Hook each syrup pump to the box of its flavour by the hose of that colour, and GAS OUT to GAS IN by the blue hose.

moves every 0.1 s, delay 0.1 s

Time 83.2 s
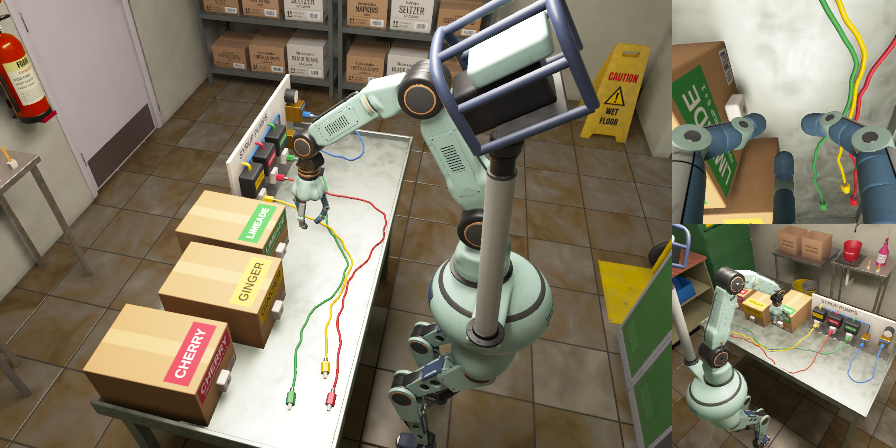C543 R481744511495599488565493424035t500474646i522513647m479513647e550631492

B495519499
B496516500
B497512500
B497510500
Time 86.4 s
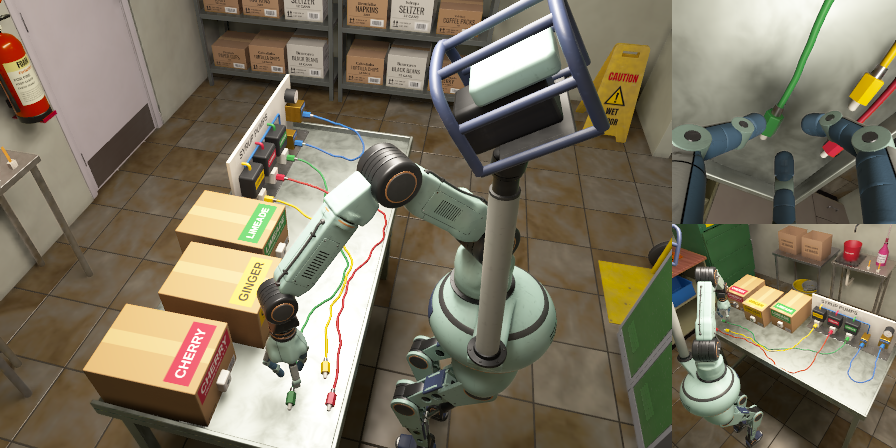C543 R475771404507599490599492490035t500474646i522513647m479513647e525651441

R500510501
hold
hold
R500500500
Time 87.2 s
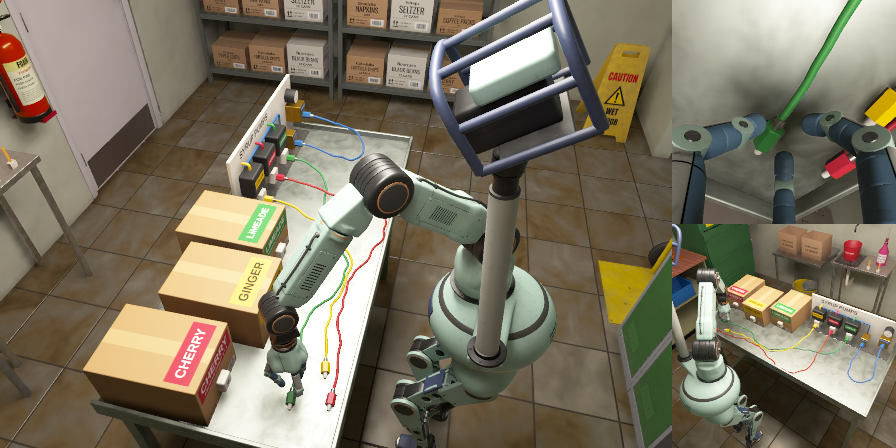C543 R476778404507599490600493498035t500474646i522513647m479513647e524653440

R502514500
R500510500
R500506500
hold
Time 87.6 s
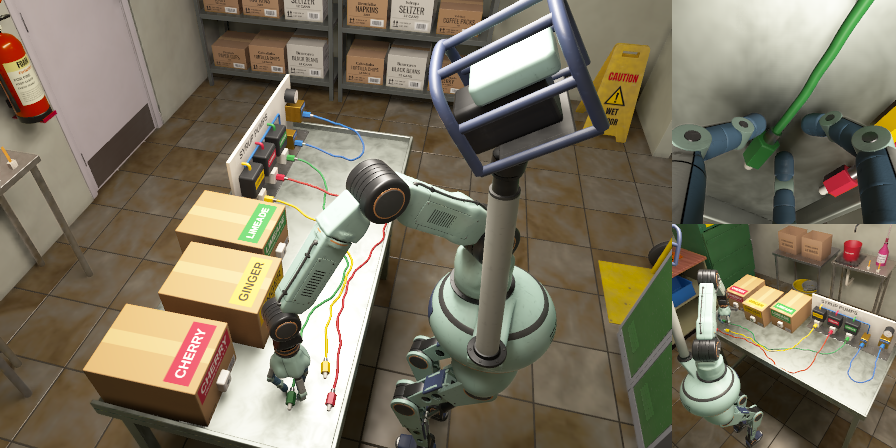C543 R476782404507599490600493498035t500474646i522513647m479513647e522655439

hold
Rt500504500i496497500m504497500
hold
Rt500504500i496497500m505497500
Rt500504500i495497500m505498500
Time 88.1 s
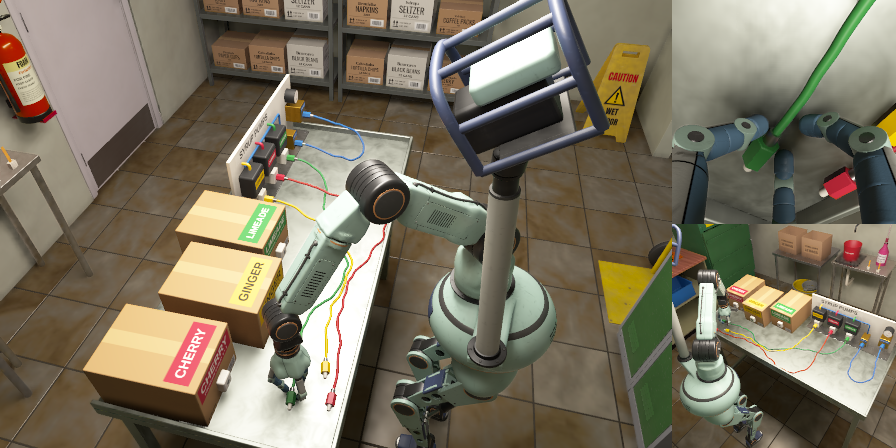C543 R476782404507599490600493498027t500478646i519511647m482510647e522655439

Rt500504500i495498500m505498500
Rt500499500i495497500m501500500
Ri495497500
Ri495497500
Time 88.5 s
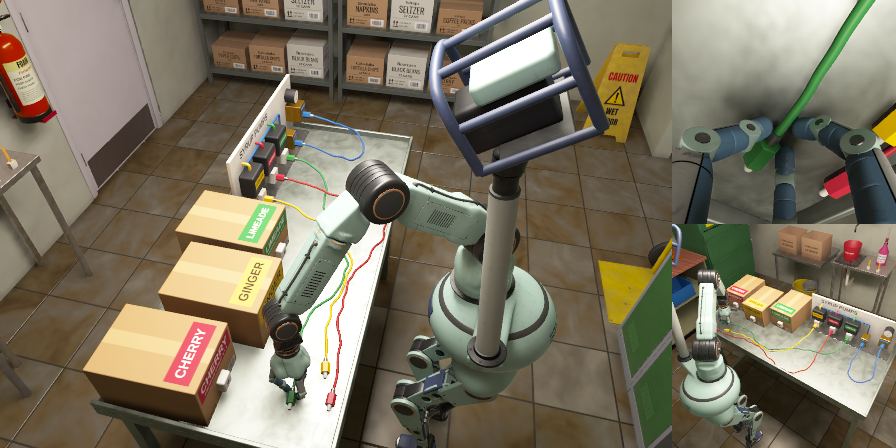C543 R476782404507599490600493498021t500479647i513508647m484510647e522655439

Ri495497500
Ri495497499
Ri495497499
Ri495497499
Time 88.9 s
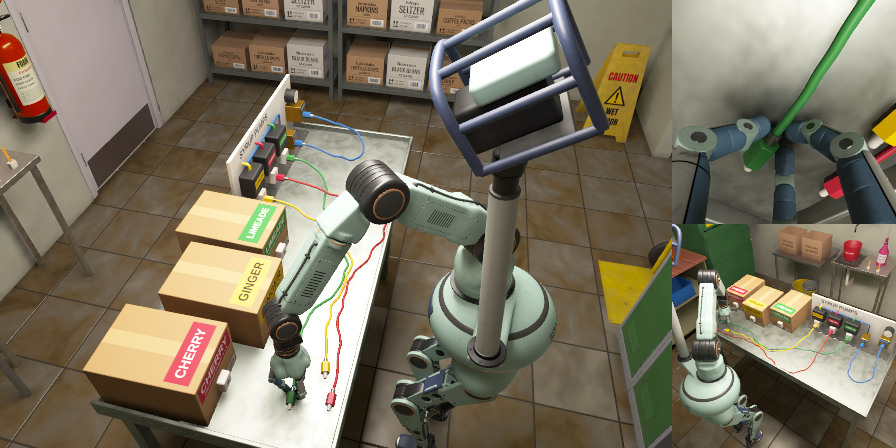C543 R476782404507599490600493498017t500478647i508504647m484510647e522655439

Ri495497500
Ri495497500
Ri495497499
Rt500511496i486492490m515491493
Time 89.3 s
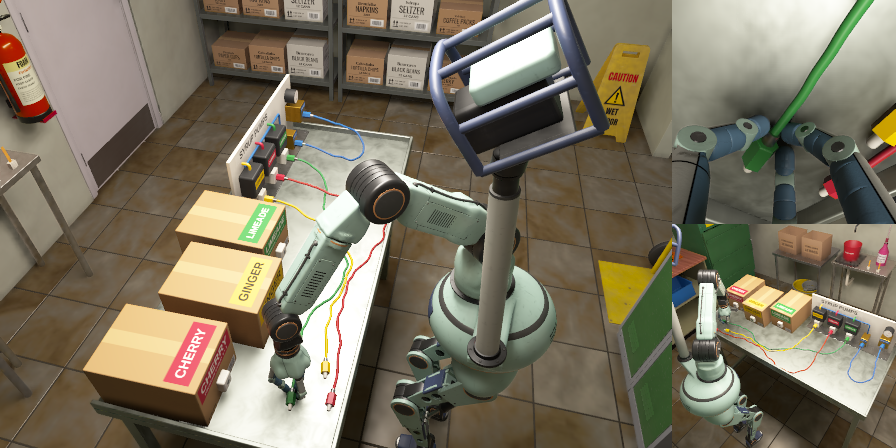C543 R476782404507599490600493498015t500478647i504503648m484510647e522655439

Rt500523489i474485476m528483481
Rt500531482i467480464m534480471
Rt500527485i469481469m527484477
Rt500520489i475485478m520489485
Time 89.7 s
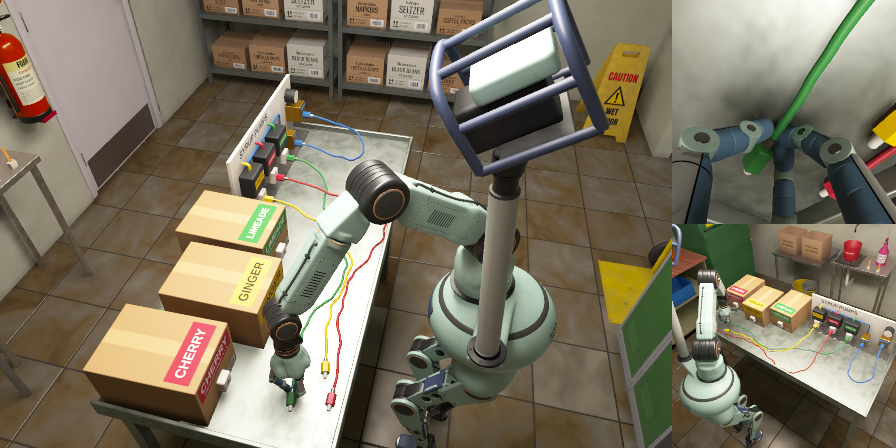C543 R476782404507599490600493498003t500482645i502501646m493504643e522655439

Rt500519490
hold
hold
R500492500
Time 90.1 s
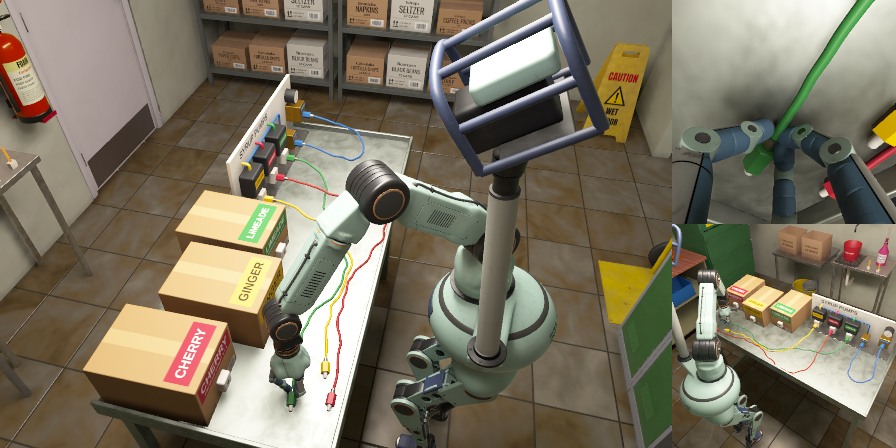C543 R476782404507599490600493498004t500482646i502502646m493504643e522655439

R500484501
R500476503500504500500
R501471507500509500500
R503472517500514500500
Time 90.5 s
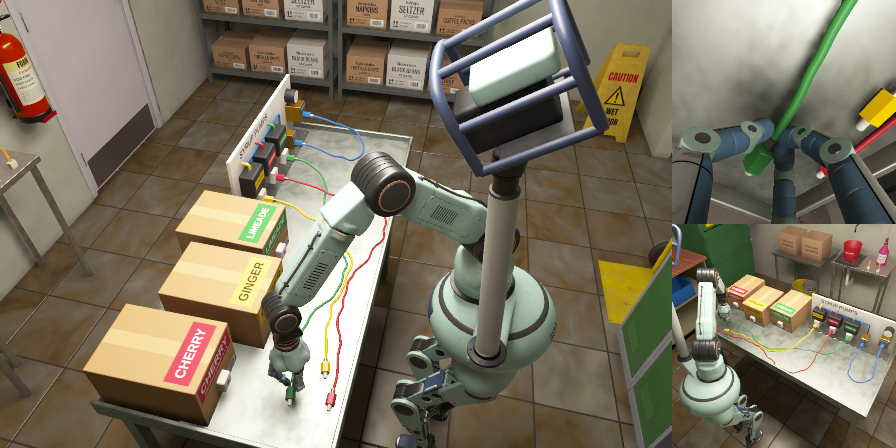C543 R477773405506599489599493492004t500482646i502502646m493504643e526649442

R505478528500517500500
R507486535500518500500
R507492538500518499500
R507496539501518499500
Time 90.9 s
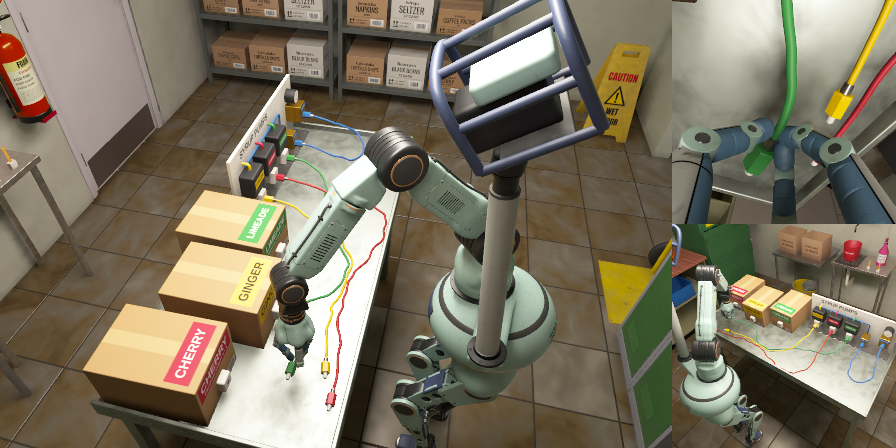C543 R479766419503599488594493466004t500482646i502502646m493505643e532641451

R507498539501518500500
R507499539500518500500
R507499539500518499500
R507500539501518499500
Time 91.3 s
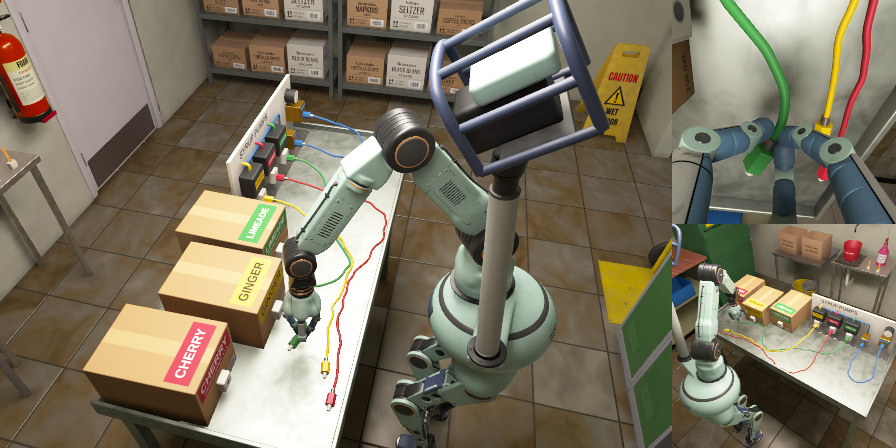C543 R482765436500599487581493442004t500482646i502502646m493505643e536637460

R507500539501518500500
R507501539501518500500
R507501539501518500500
R507502539501518500500
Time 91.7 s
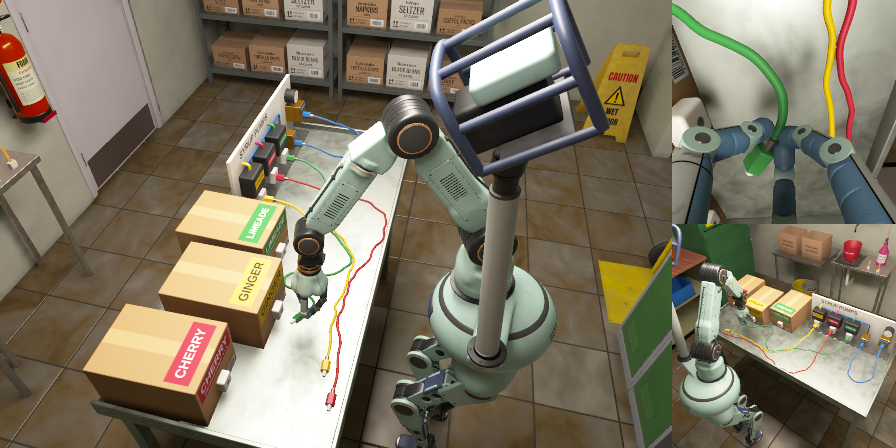C543 R485766453497599489562493422004t500482646i502502646m493505643e539634467

R506502539500518500500
R506502538500518499500
R506502539501518499500
R505502538501518500500
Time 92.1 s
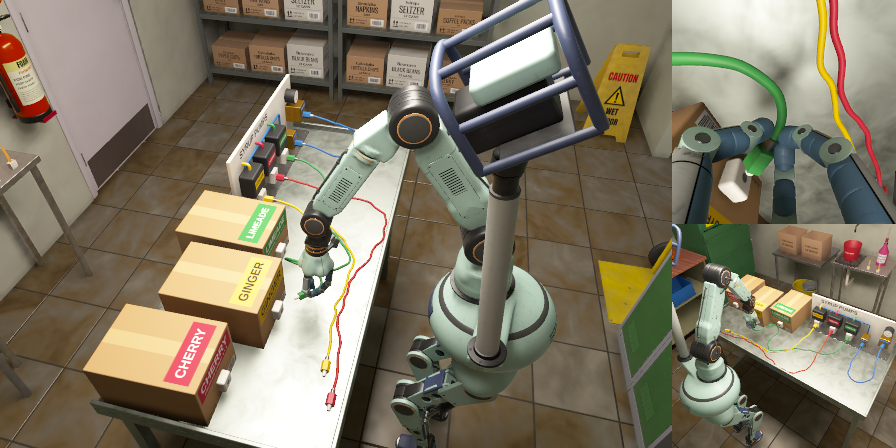C543 R488766470494599490539493408004t500482646i502502646m493505643e542633474

R505502538501518500500
R504503539501518500500
R502503540501518500500
R499504539500518499500
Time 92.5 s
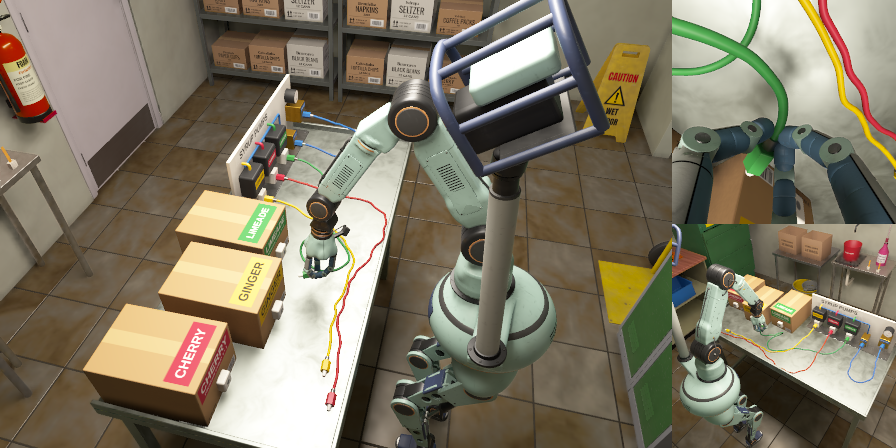C543 R490768487492599492512493401004t500482646i502502646m493505643e542634480

R496505536500518499500
R489507530501518500500
R482507520501517500500
R482506511501515500500
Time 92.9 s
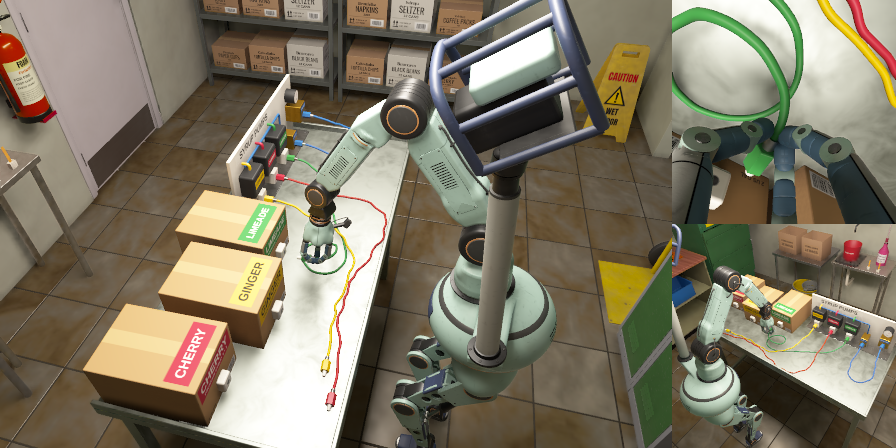C543 R485770500491599495485493401004t500482646i502502646m493505643e539638486

R486504505501511500500
R492502502
hold
hold
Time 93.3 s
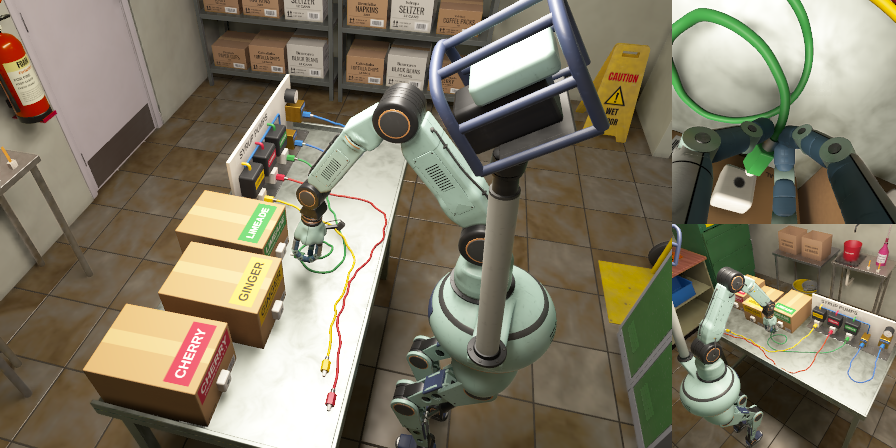C543 R481771502490599496476494403004t500482646i502502646m493505643e536640486

hold
R496500501500501501500
R492500502500503501500
R491500503
R492500503
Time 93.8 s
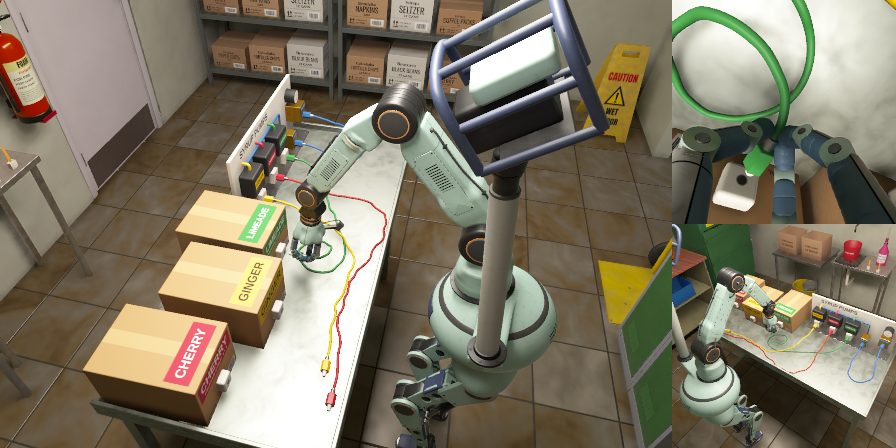C543 R479771502489599497473494404004t500482646i502502646m493505643e535640487

R493500502
R492500502
R492501502
R492500502
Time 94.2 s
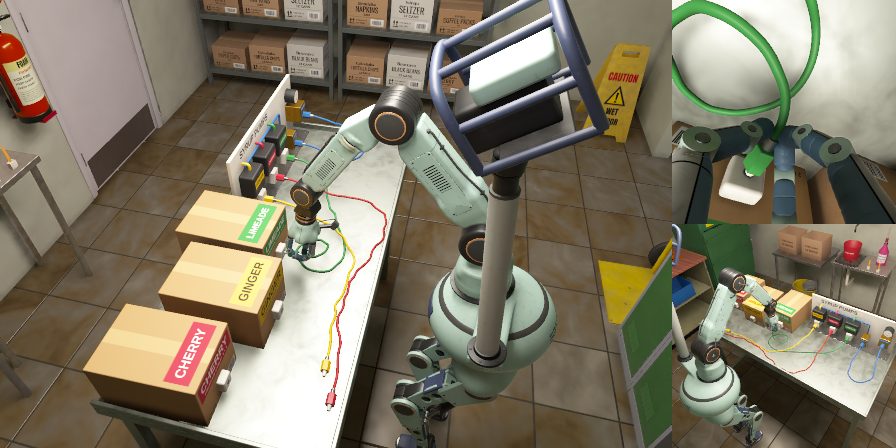C543 R476771503490599497473494404004t500482646i502502646m493505643e534642487

R491499502t500521489i473484476m521487484
R489500503t500524486i470482471m523486480
R489500503t500527484i468481467m526484477
R488499504t500528483i466480465m527484475
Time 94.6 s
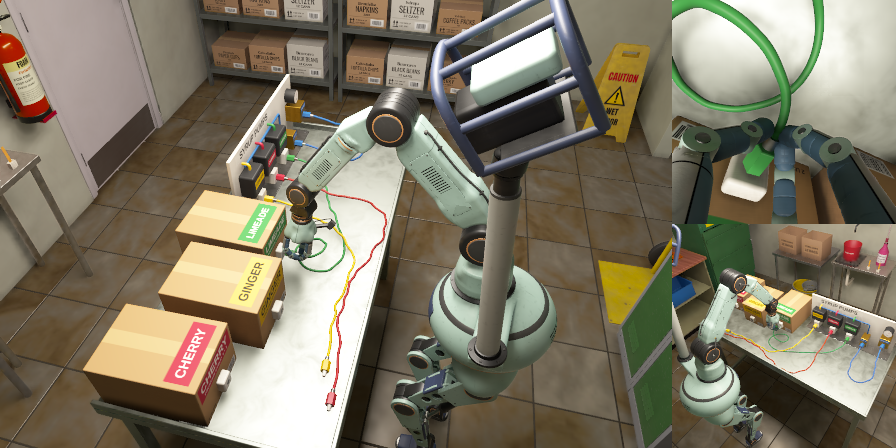C543 R474772504490599496473494404003t500482645i502502646m493505643e532643487

hold
hold
hold
hold
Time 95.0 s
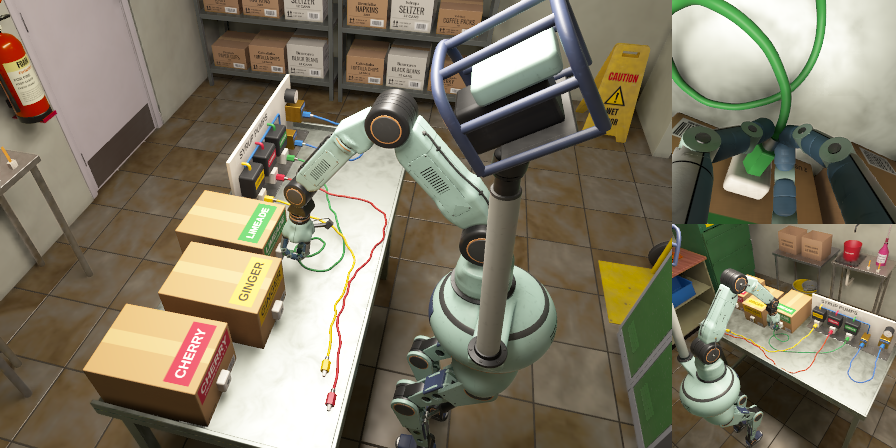C543 R473772504490599496473494404003t500482645i502501646m494504643e532644488

R497499501
R500499500
R501500500
R502500500
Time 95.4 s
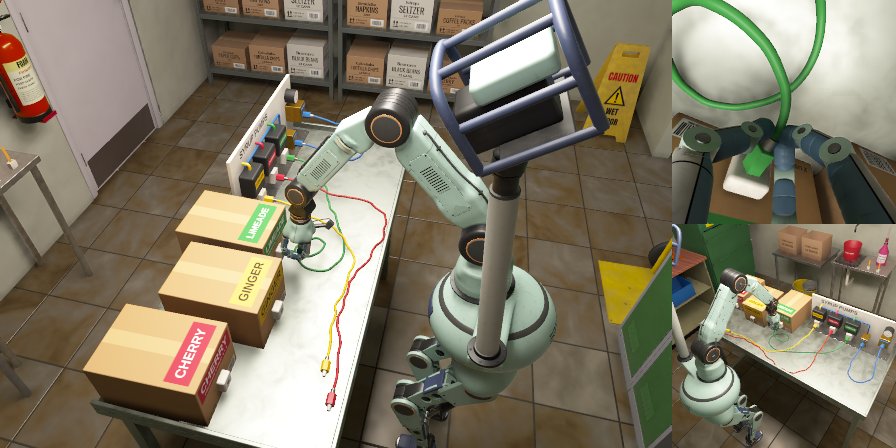C543 R473772504490599497473494404003t500482645i502501646m493504643e532643487

hold
Rt500525485i469482469m524486479
Rt500527483i467481465m527484476
hold
Ri467481466
R500499500t500519489i478487478m518489485
Rt500503497i501501495m499500498
R499500500t500492501i519511500m485508503
Rt500490502i523512502m484508504
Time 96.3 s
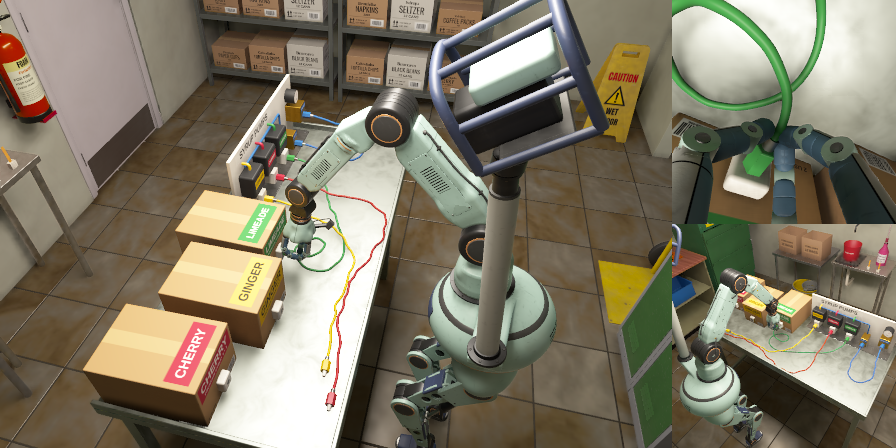C543 R473772504489599497473494404007t500482645i503504644m492506642e532643487

Rt500490502i524511502m485507504
Rt500496501i510505501m487505503
Ri502501500m495502501
Rt500501500m499501501
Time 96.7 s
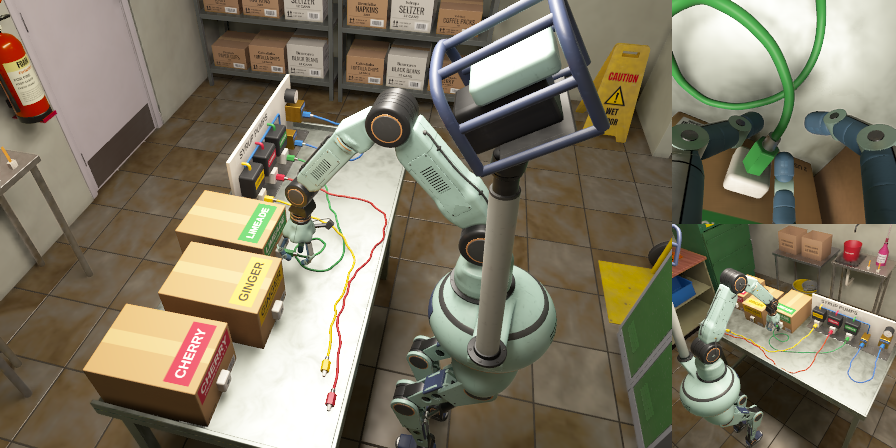C543 R473772504489599497473494404041t500472647i526515646m476514646e532643487

Rm501500500
hold
R501499500t500502500i497499501m502498500
R503496499t500505499i495497499m506496498
R505491499t500502500i498499500m502499500
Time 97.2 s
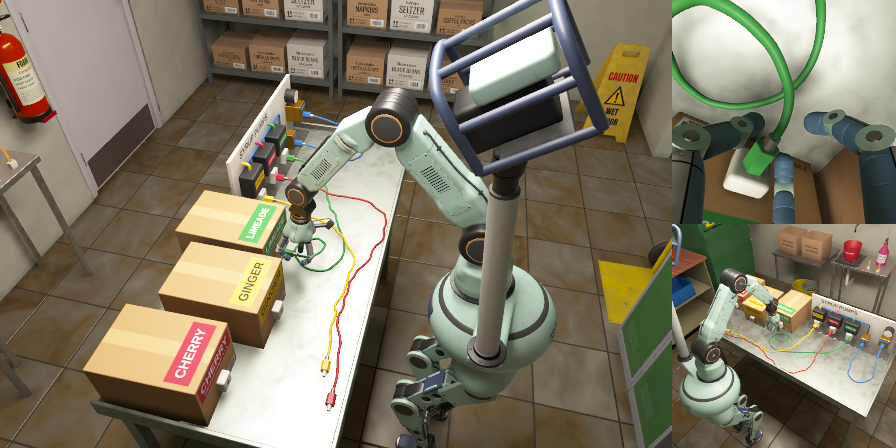C543 R474771504489599497473494404035t500475647i522513647m478512646e533642487

R508484498500496500500
R511478495500491500500
R515476489500486500500t500499500
R517477482500483500500
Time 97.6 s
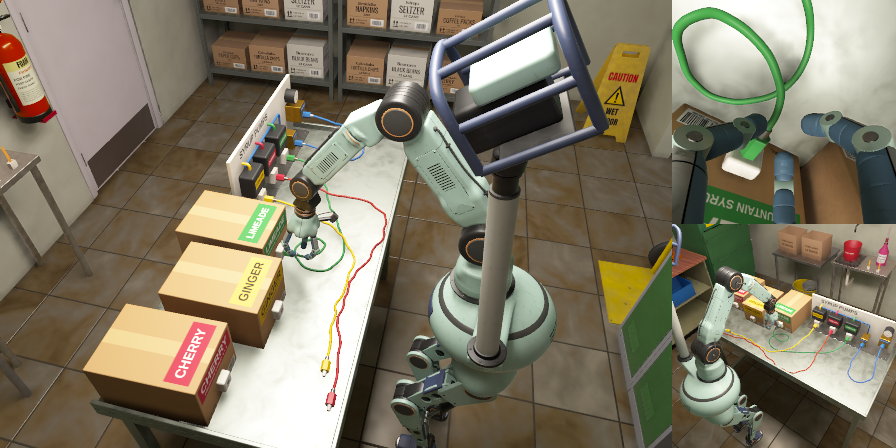C543 R478762501489599495485494401034t500475647i522513646m479512647e540636485

R515482474500482499500
R513488467500481499500
R511494464499481500500
R510498464499482500500
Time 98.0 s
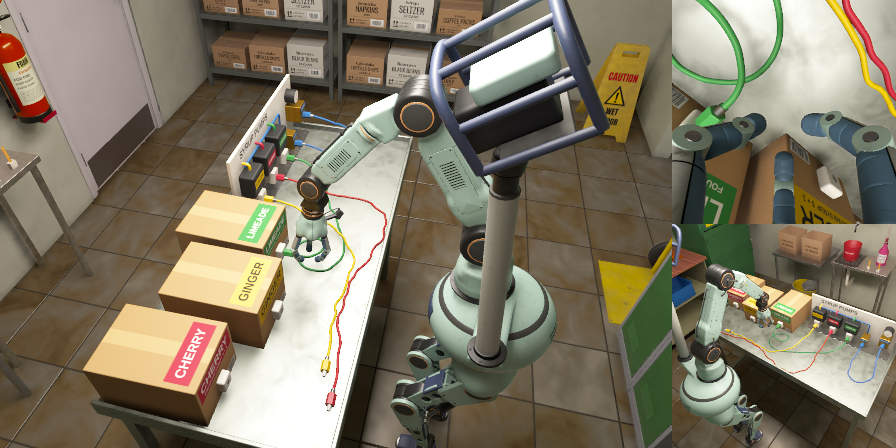C543 R484757488491599493514494401034t500474647i522513646m478513647e547631479

R508500464499482500500
R508501463500482499500
R507501462500482499500
R507502462499481500500
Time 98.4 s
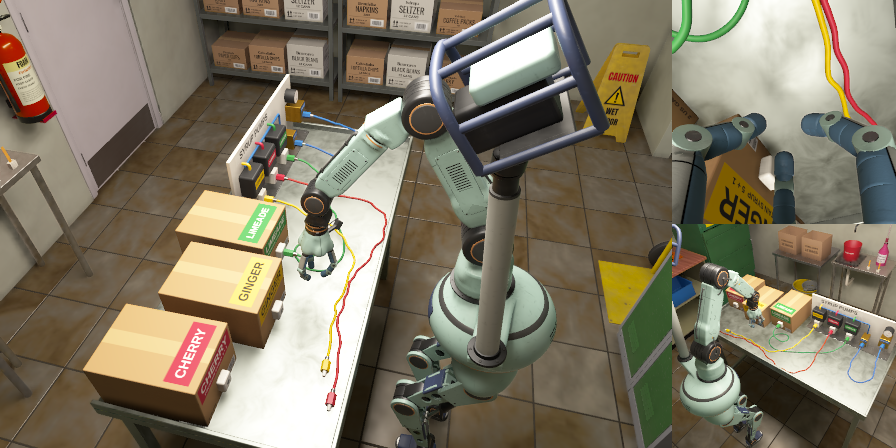C543 R488757472494599491540494408034t500474647i522513646m478513647e548629473

R507503463499482500500
R507504463499482500500
R507505464499482500500
R506505463499482500500
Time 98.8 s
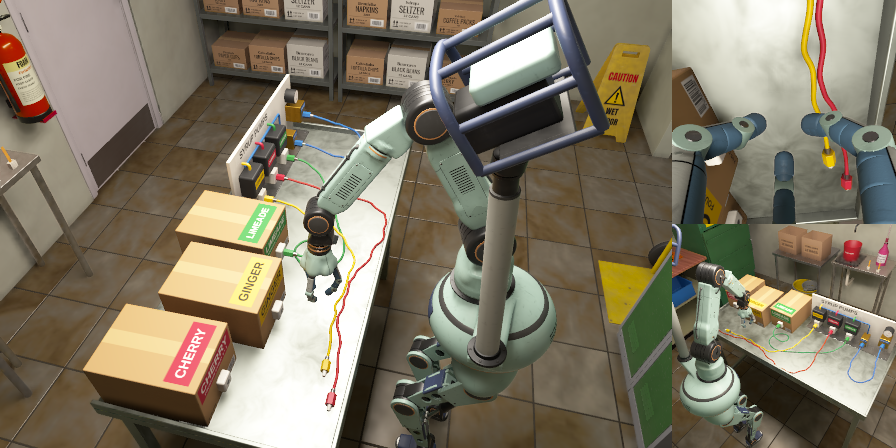C543 R491759456497599489563493423034t500474647i522513646m478513647e547629468

R506505462499481500500
R506505463499481500500
R507507463500482500500
R507509464500482500500
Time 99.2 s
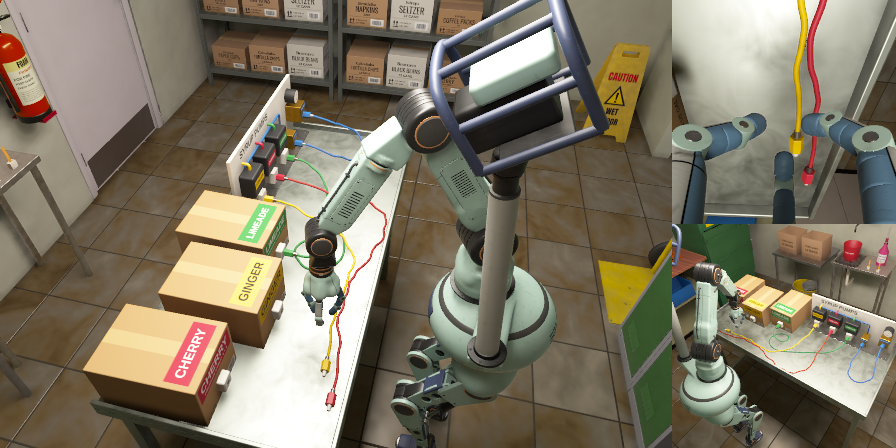C543 R494761439500599489582493444034t500474647i522513646m478513647e545631462

R506512465499482500500
R505517468499482499500
R504522478499482499500
R502524489499482500500
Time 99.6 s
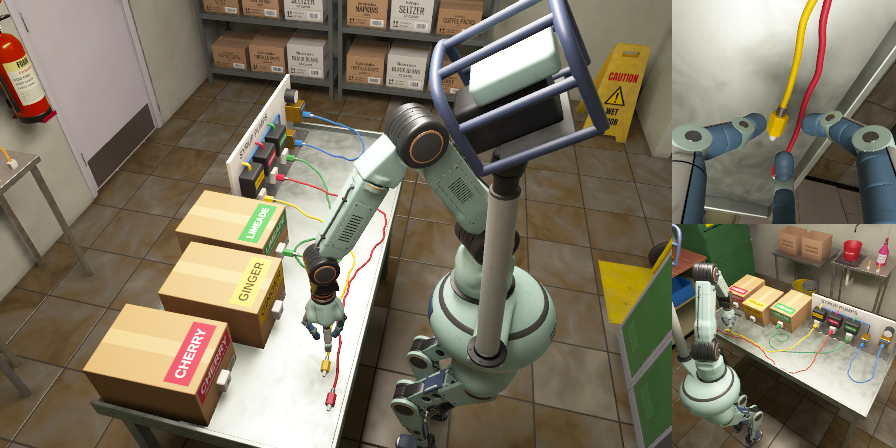C543 R496768426505599489595492468034t500474647i522513646m478513647e539635455

R501520496499486501500
R500515499500490500500
R500508500500495500500
hold
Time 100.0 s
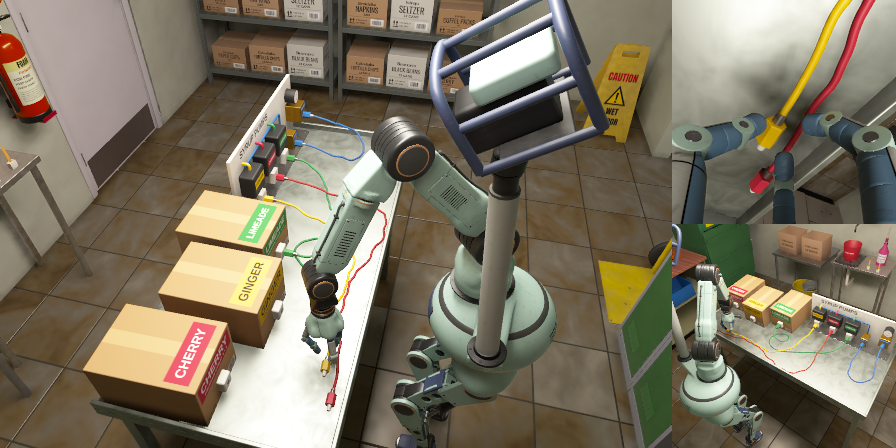C543 R496775425506599490598492484034t500474647i522513646m478513647e534640452

hold
R502505502500497501500
R503512502499494501500
R502514501
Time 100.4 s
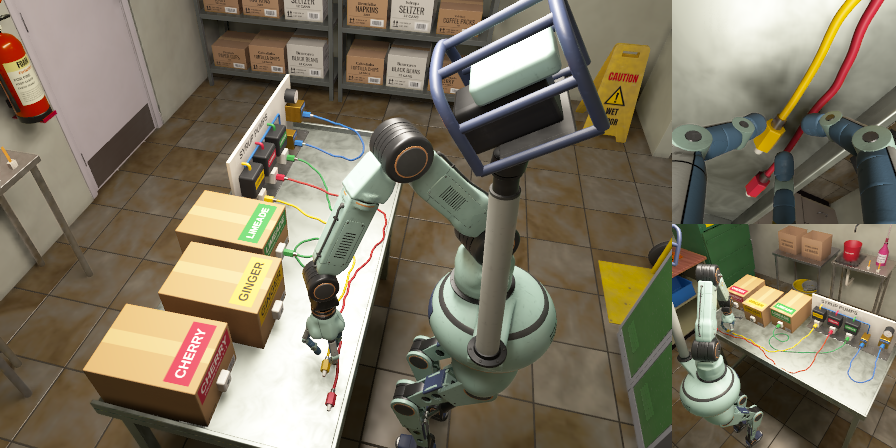C543 R497778426506599489599493489034t500474647i522513646m478513647e533641452

R501513501
R501510500
R500506500
R500503500
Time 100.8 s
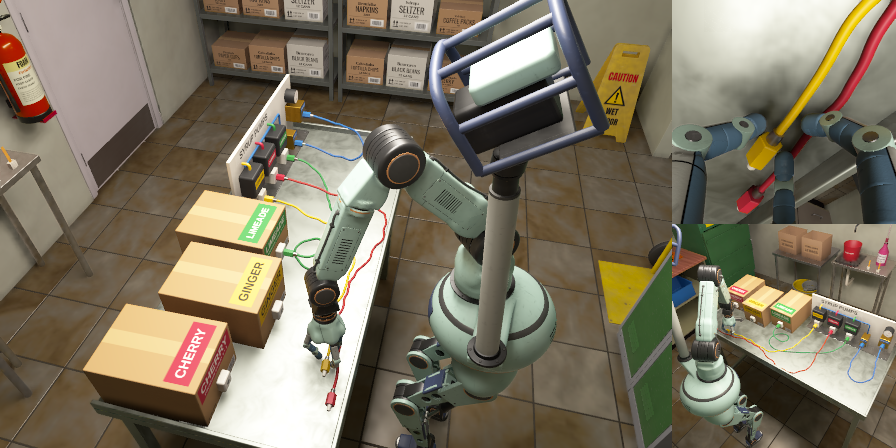C543 R497782426506599489599493489034t500474647i522513646m478513647e530643451

hold
Rt500505500i497498500m504497500
hold
Rt500505500i497498500m504497500
Rt500505500i496497500m505498500
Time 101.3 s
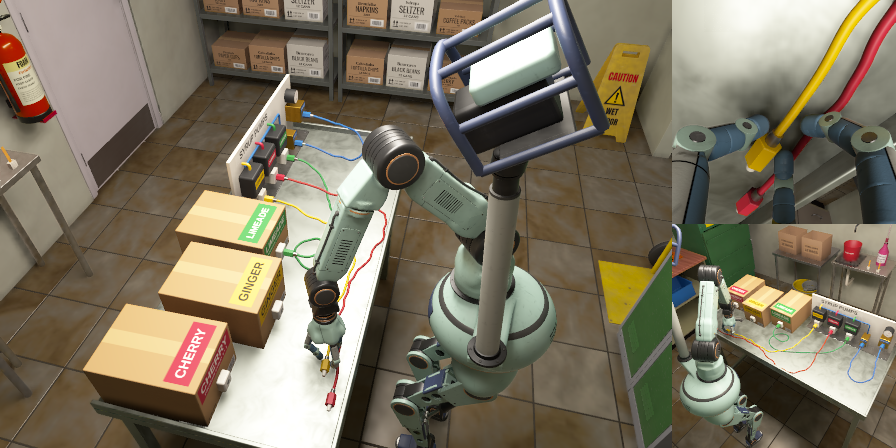C543 R497782426506599489599493489028t500479647i520512646m481510647e530643451

Rt500505500m502499500
Rt500499500i496497500m500500499
Ri496497500m500500499
Ri496498500
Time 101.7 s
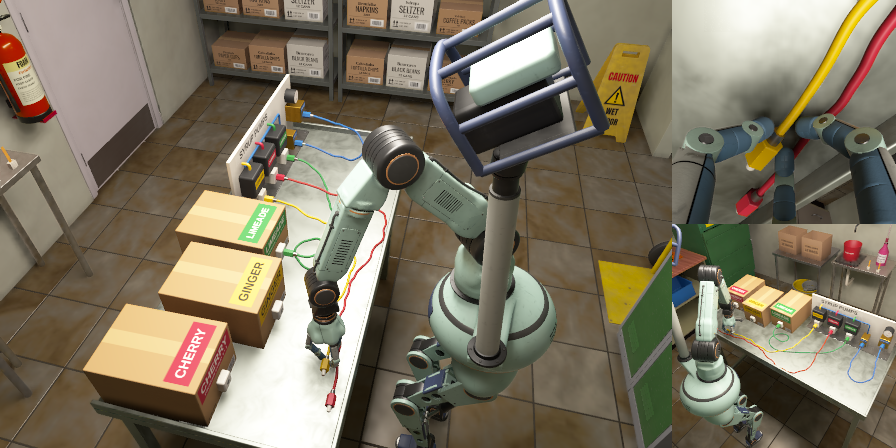C543 R497782426506599489599493489023t500480647i516509646m482511647e530643451

Ri496498500
Ri496498500
Ri496497500
Rt500501500i496497500
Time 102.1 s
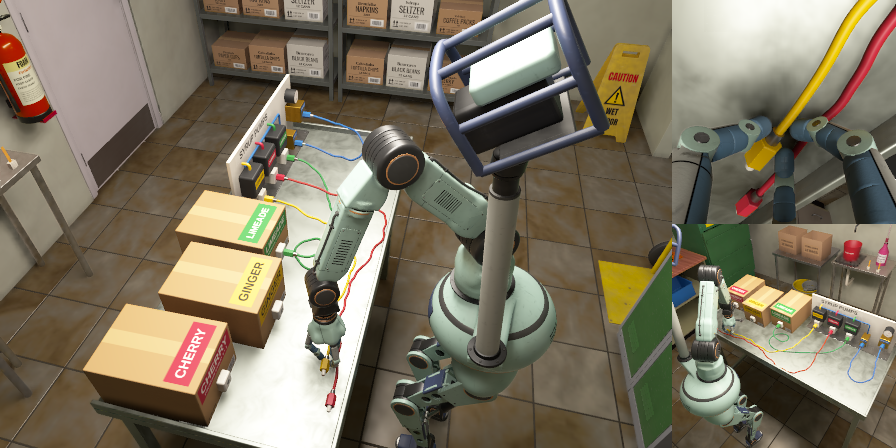C543 R497782426506599489599493489020t500479647i511507647m482511646e530643451

Ri495497500
Ri495497500
Ri494497499
Ri494496499
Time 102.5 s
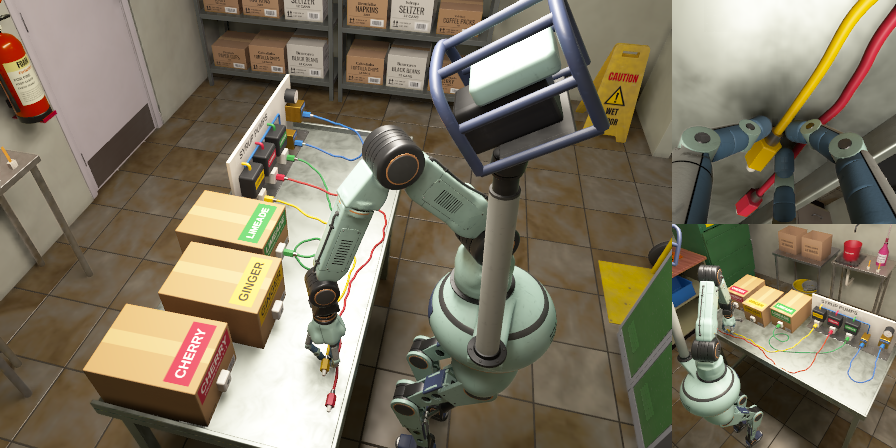C543 R497782426506599489599493489018t500479647i508505648m482511646e530643451

Ri493496499
Rt500502499i496498498
Rt500514494i484490488m515491493
Rt500525487i472483475m528484482
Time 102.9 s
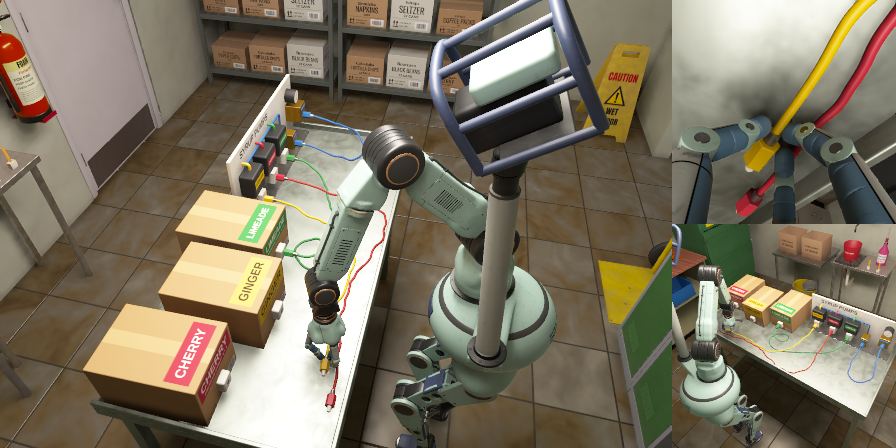C543 R497782426506599489599493489015t500480647i504504648m483510646e530643451

Rt500527484i470481470m529483478
Rt500520489i477483479m516490488
Rt500519490i477484480m515491490
Rt500521489i475483478m516490489
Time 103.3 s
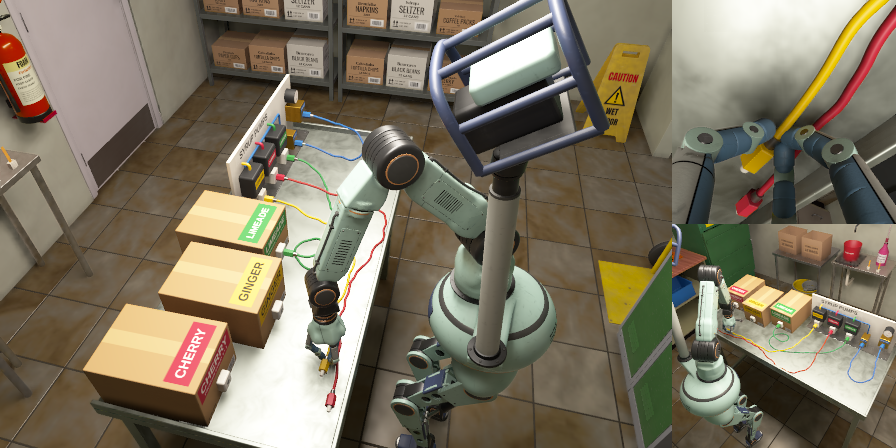C543 R497782426506599489599493489004t500483646i502504646m492505642e530643451

hold
R500499500
R500496500m517490488
R500493500
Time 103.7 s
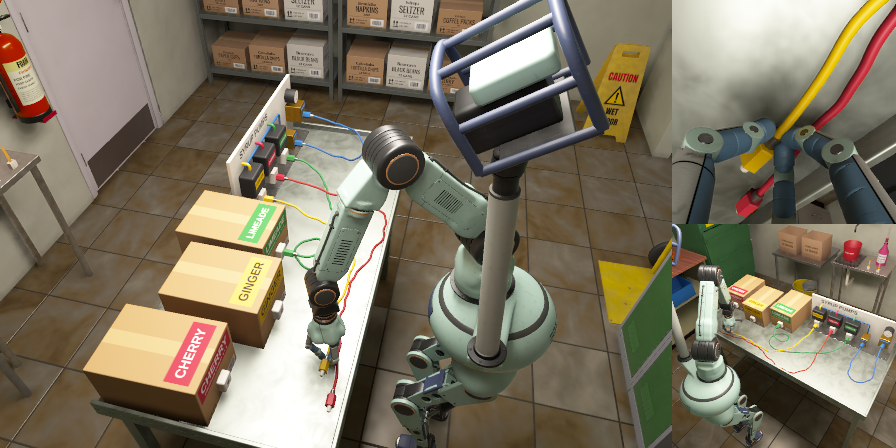C543 R497781426506599489599493489005t500483646i502504646m492505642e530643451

R500489500500504500500
R500486500500509500500
R500483500500514500500
R500482500501517500500
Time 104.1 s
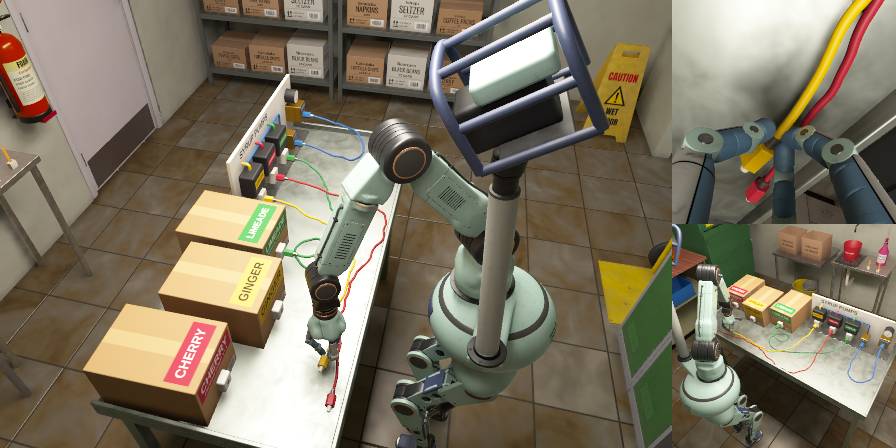C543 R497776426504599488597493477005t500483646i502504646m492505642e534639453

R500482501501518500500
R500483503500518500500
R499484506500519499500
R499485509500519499500
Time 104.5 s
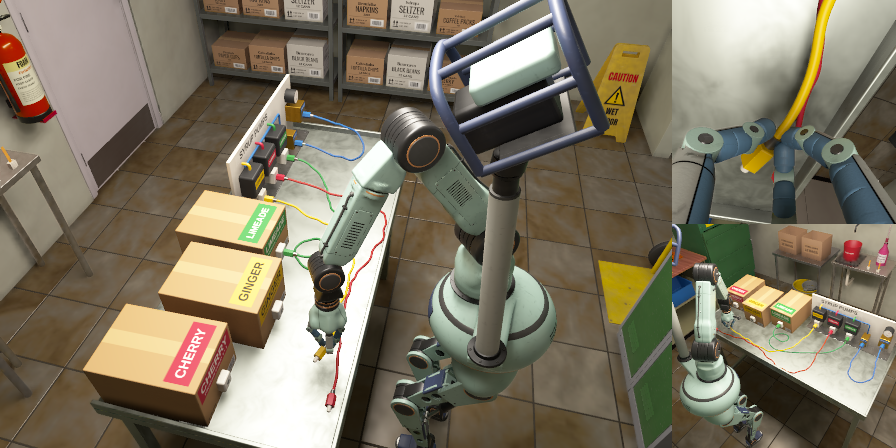C543 R497768427501599488587493451005t500483646i502504646m492505642e540634455

R499490513500519500500
R499495516500518500500
R498499518500518500500
R497501518501518500500
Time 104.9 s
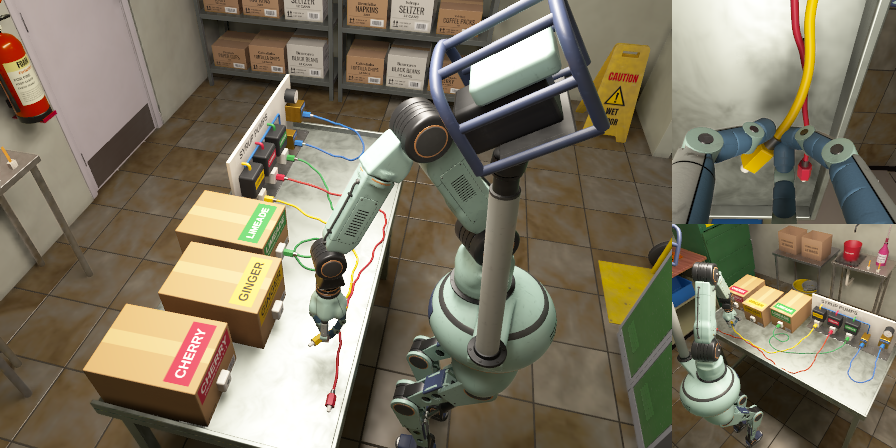C543 R496765434498599488570493429005t500483646i502504646m492505642e544632459

R497503518501519499500
R497504517501519500500
R495505516500518500500
R493505515500518500500
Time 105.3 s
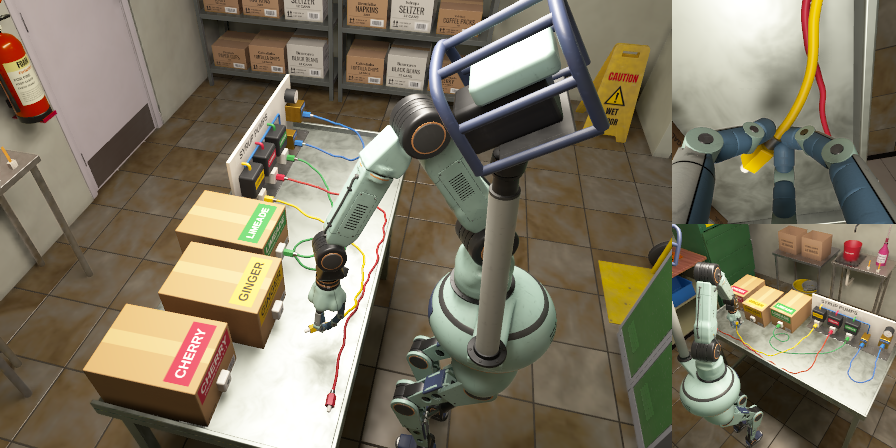C543 R495767441495599490547493412005t500483646i502504646m492505642e543632462

R490505514501519500500
R488505511501519500500
R486506509500518500500
R484506506500518500500
